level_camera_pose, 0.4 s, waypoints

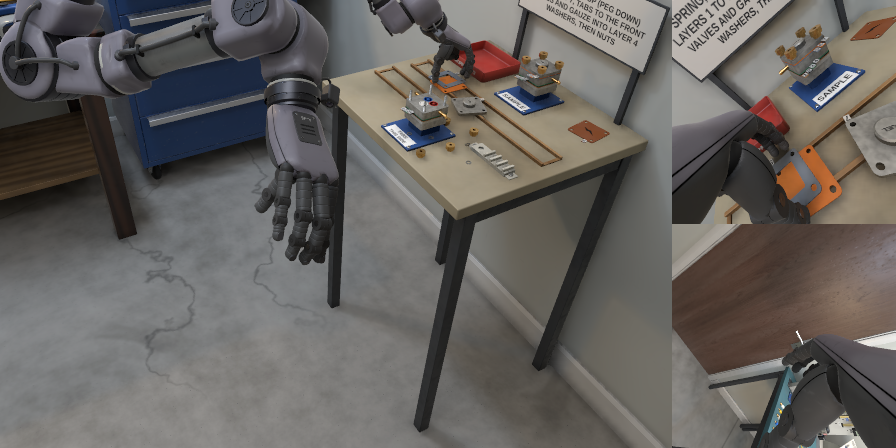R -44 506 564, -36 87 -35, 56 -10 -82, 96, tips 15 -12 123, 26 105 124, 5 106 125, -16 106 122, -40 102 103. L 308 768 1439, 0 100 0, -91 0 -41, 71, tips 15 -4 125, 24 -90 126, 5 -90 125, -11 -40 66, -27 -37 60. Base. Camera 797, 2 66 75, 100 -3 0
R489627391464587465556490418096t500500500i500500500m500500500r500500500l500500500 L577692610500600500409500459071t500500500i500500500m500500500r500500500l500500500 B500500500

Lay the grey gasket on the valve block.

R489627391464587466556490418096 L577693610500600500409500458068t500497500i500502500m500503500
